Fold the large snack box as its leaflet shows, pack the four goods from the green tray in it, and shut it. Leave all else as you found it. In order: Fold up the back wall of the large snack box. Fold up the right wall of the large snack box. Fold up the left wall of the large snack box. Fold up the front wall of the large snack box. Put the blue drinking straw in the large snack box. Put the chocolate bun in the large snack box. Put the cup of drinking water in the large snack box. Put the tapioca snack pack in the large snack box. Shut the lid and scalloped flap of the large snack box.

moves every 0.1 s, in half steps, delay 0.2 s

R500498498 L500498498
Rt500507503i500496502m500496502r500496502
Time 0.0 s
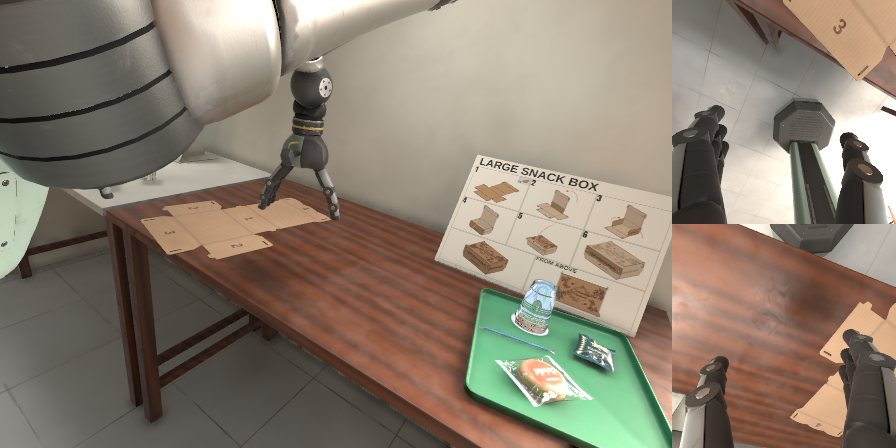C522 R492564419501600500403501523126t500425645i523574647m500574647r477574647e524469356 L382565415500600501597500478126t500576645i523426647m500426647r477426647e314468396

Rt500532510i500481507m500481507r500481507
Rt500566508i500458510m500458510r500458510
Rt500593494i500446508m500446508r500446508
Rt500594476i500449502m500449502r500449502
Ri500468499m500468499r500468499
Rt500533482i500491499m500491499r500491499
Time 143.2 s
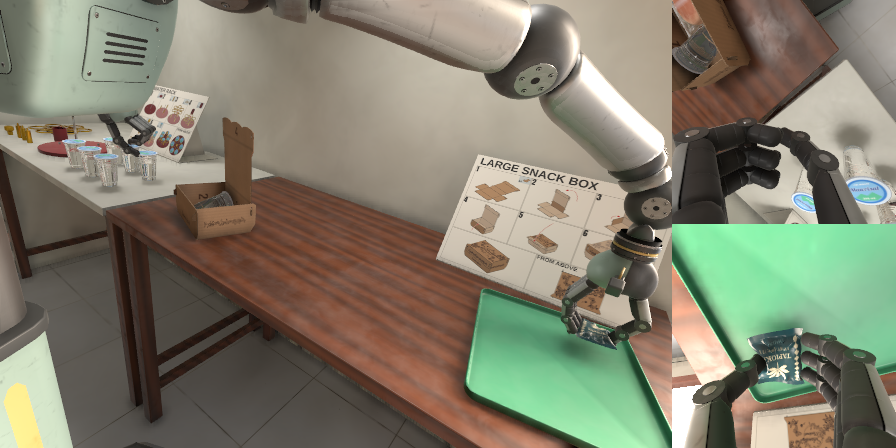C522 R625586377499600499422500563039t500471645i523528647m500527647r477527647e557485361 L369565496529595511405530491000t500500645i523489608m500489608r477489608e296468441

R407488564497492508500
R402492559499494508500
R398494555501494508500
R395494548501494508500
R394492544499496508500
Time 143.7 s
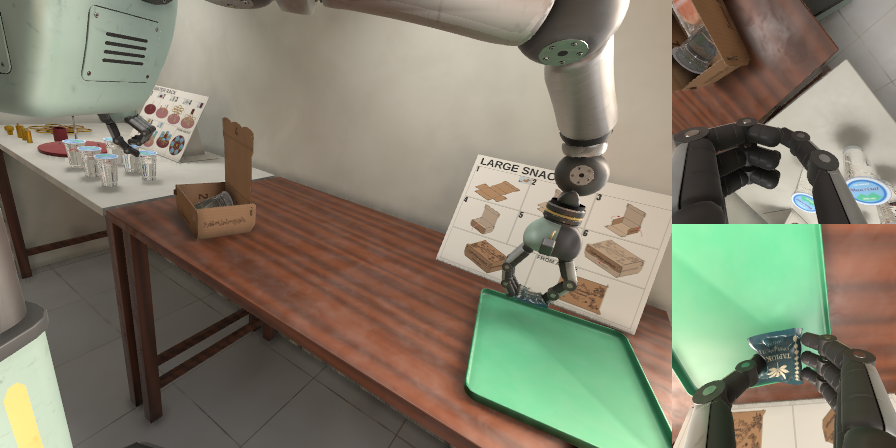C522 R601583394493600497417496556039t500471645i523528647m500527647r477527647e558478351 L369565496529595511405530491000t500500645i523489608m500489608r477489608e296468441

R393492540499496508500
R393492536501496508500
R391492534501496508500
R388490531501496508500
R388490527499496506500
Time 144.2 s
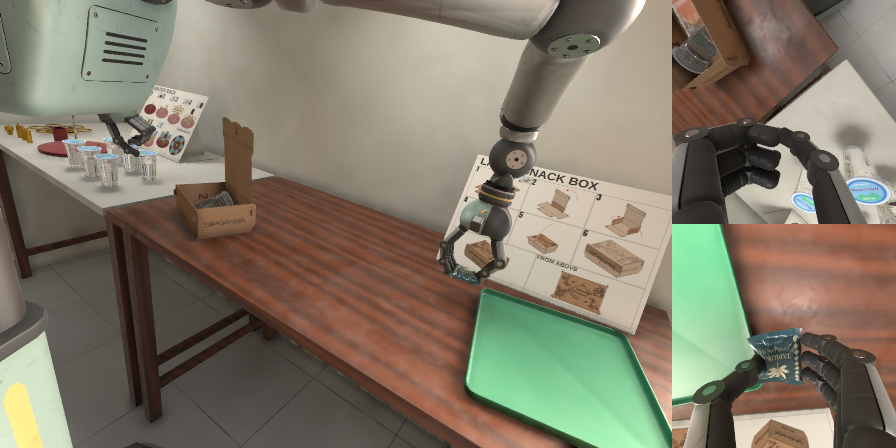C522 R573581405488599496415492553039t500471645i523528647m500527647r477527647e558477347 L369565496529595511405530491000t500500645i523489608m500489608r477489608e296468441

R389490525499496506500
R391490523499496506500e503496519
R387488523501496506500e504496527
R389486521501496504500e502496529
R390488519500494502500
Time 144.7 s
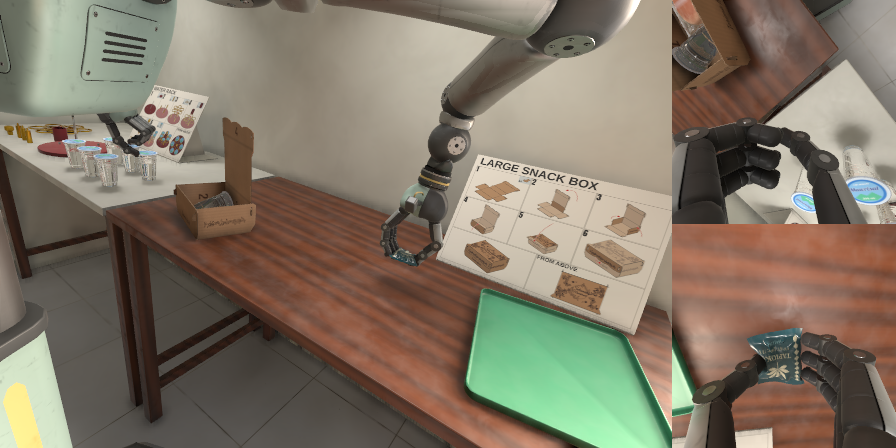C522 R543579413483598495414488549039t500471645i523528647m500527647r477527647e558476350 L369565496529595511405530491000t500500645i523489608m500489608r477489608e296468441

R390486519500494502500
R388488519500494502500
R387486521502494502500
R388486519500494502500e490498577
R388486519500494500500
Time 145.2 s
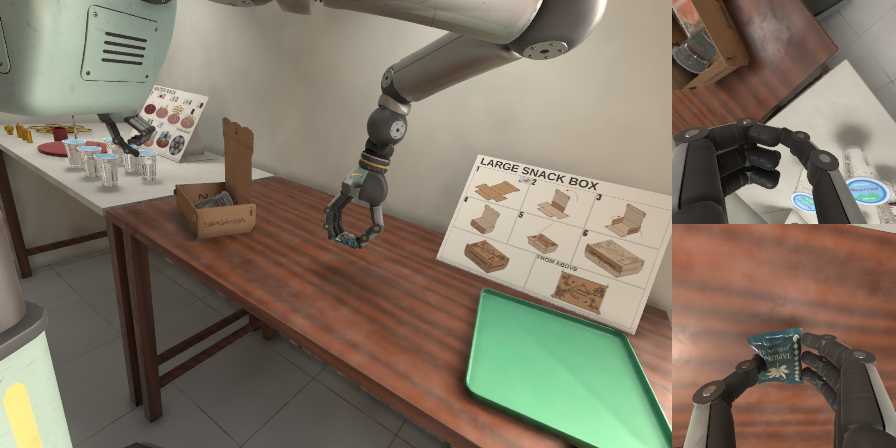C522 R513576418483598494411487545039t500471645i523528647m500527647r477527647e557477363 L369565496529595511405530491000t500500645i523489608m500489608r477489608e296468441

R389486521500492498500
R387486521500492498500
R389486523500492498500
R390486527500490498500e443502615
R392488530499490496500e428494620
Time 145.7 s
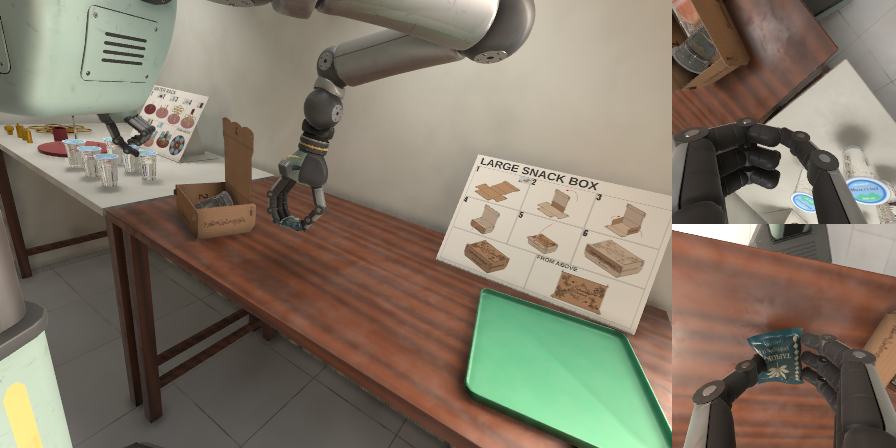C522 R483572425485599493408489538039t500471645i523528647m500527647r477527647e550478390 L369565496529595511405530491000t500500645i523489608m500489608r477489608e296468441

R393488536501490494500e412484622
R396490542501490492500e398476618
R399490547499488492500e390474606
R406494556499488492500e380466591
R412496567502488490500e374464577
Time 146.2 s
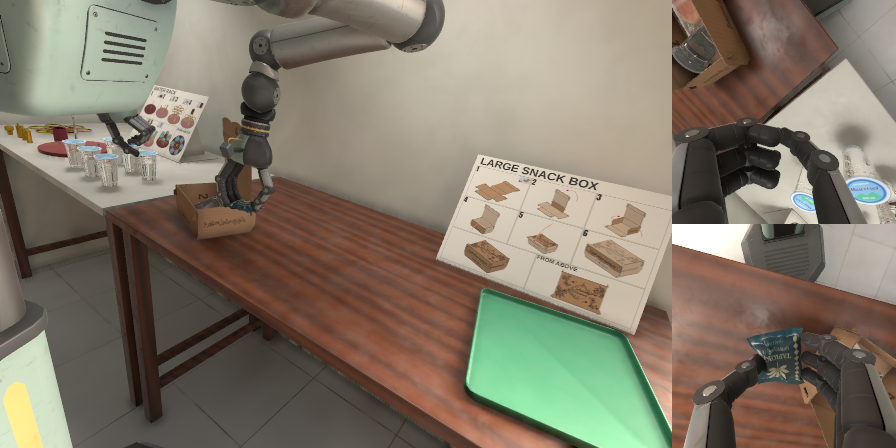C522 R455570436493599491404495529039t500471645i523528647m500527647r477527647e525473421 L369565496529595511405530491000t500500645i523489608m500489608r477489608e296468441

R427500580502486488500e366460564
R440504588502488488500e375470549
R462512585502490490500
R481516572501494492500
R493510543
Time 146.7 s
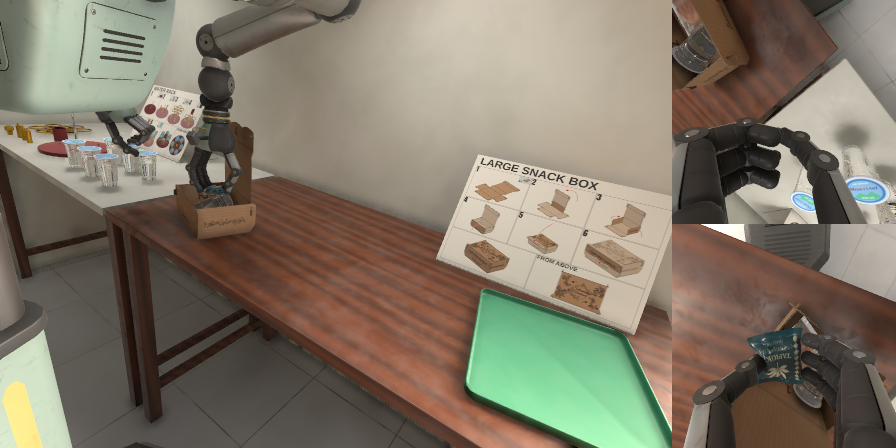C522 R437571458504599491402506519039t500471645i523528647m500527647r477527647e493466437 L368565496530595511405531491000t500500645i523489608m500489608r477489608e296468441

hold
hold
hold
hold
hold
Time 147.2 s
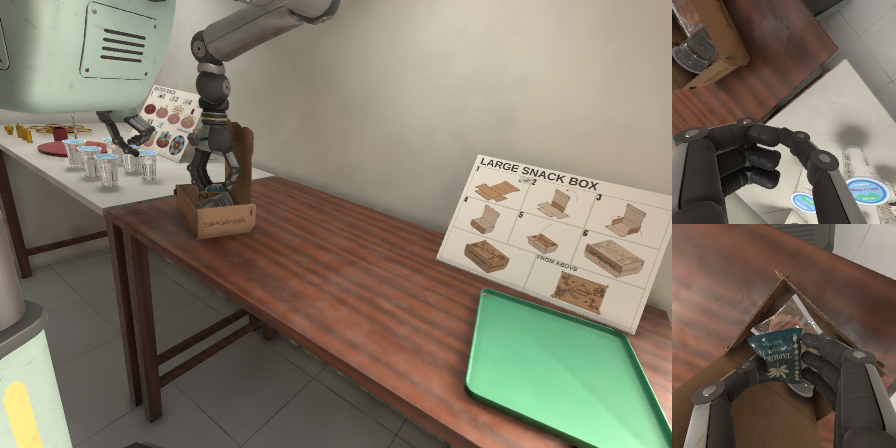C522 R436572464506599491402508518039t500471645i523528647m500527647r477527647e488467438 L369565496529595511405530491000t500500645i523489608m500489608r477489608e296468441

R504500499
hold
R505500497
hold
hold
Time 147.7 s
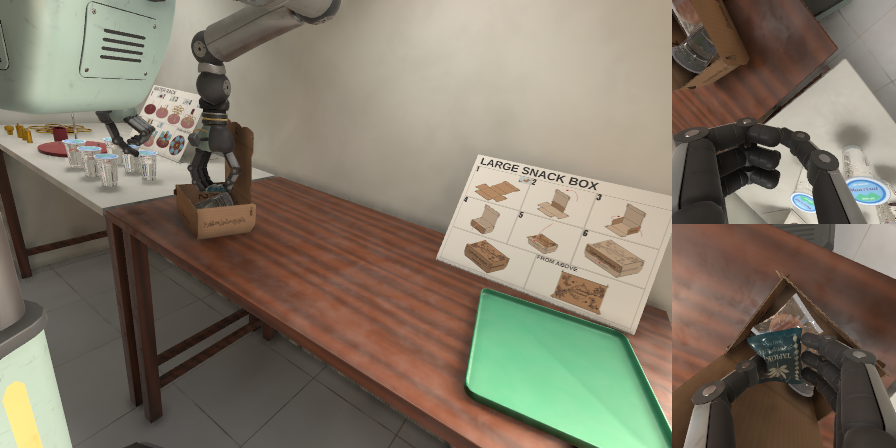C522 R436573464506599492402508518039t500471645i523528647m500527647r477527647e488467438 L369565496529595511405531491000t500500645i523489608m500489608r477489608e296468441

hold
R502498498
hold
hold
hold
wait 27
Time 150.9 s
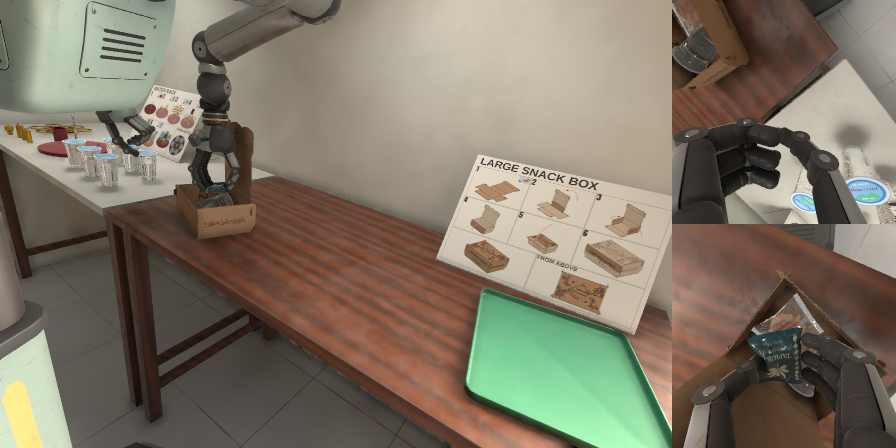C522 R436573464506599492402508518039t500471645i523528647m500527647r477527647e488467438 L369565496529595511405531491000t500500645i523489608m500489608r477489608e296468441

hold
hold
hold
hold
hold
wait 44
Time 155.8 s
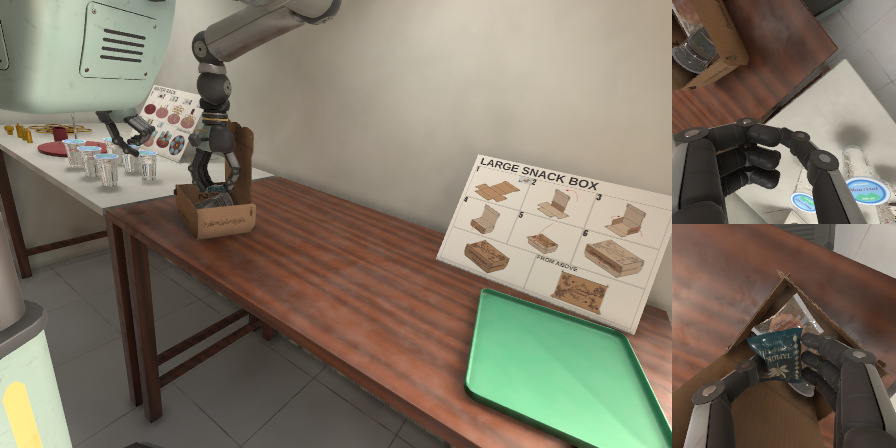C522 R436573464506599492402508518039t500471645i523528647m500527647r477527647e488467438 L369565496529595511405531491000t500500645i523489608m500489608r477489608e296468441

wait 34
R503502496
R505522493
R508544487
R508554485
R508552489
R506542489
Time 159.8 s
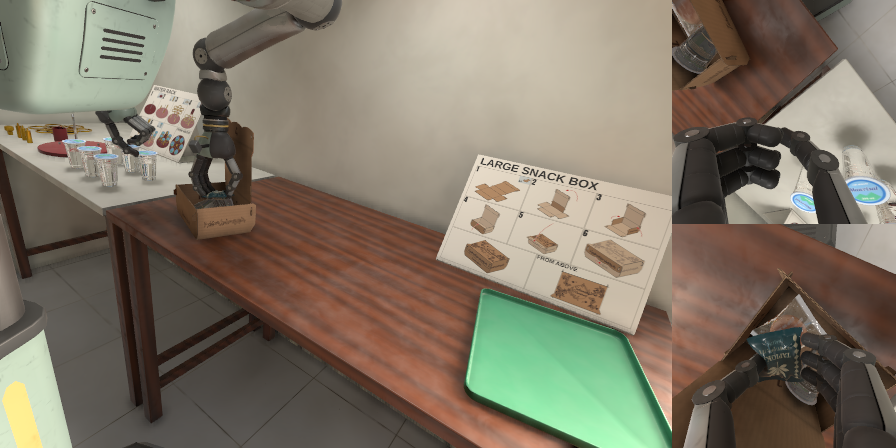C522 R437579462506599491402508518039t500471645i523528647m500527647r477527647e489472438 L368565496529595511405531491000t500500645i523489608m500489608r477489608e296468441

R506530491
R503514494
hold
hold
hold
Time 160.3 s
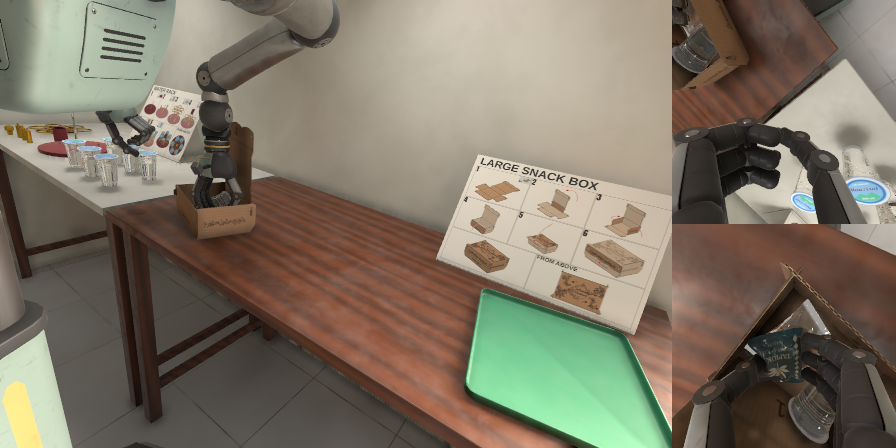C522 R438588461506599491402508518039t500471645i523528647m500527647r477527647e489477438 L369565496529595511405531491000t500500645i523489608m500489608r477489608e296468441

hold
hold
hold
hold
Rt500499500i500501500r500501500
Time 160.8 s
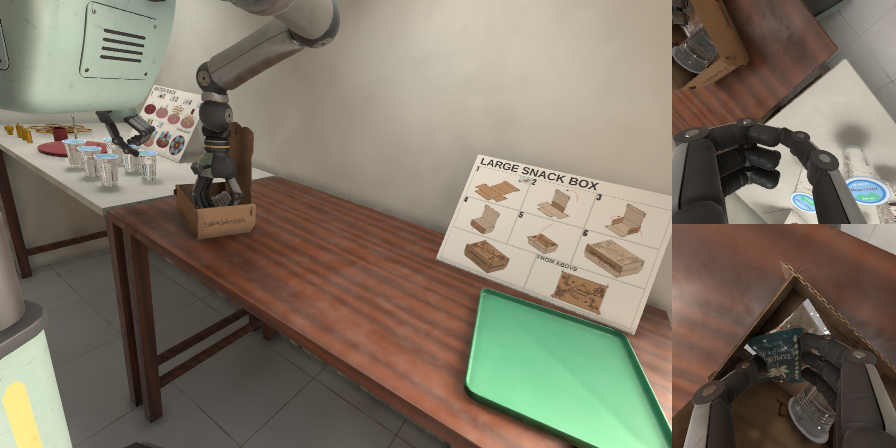C522 R439588461506599492402508518039t500471645i523528647m500527647r477527647e489477438 L369565496529595511405531491000t500500645i523489608m500489608r477489608e296468441

Rt500496500i500504500m500504500r500504500
Rt500493500i500507500m500507500r500507500
Rt500493500m500508500r500508500
hold
Rr500503500
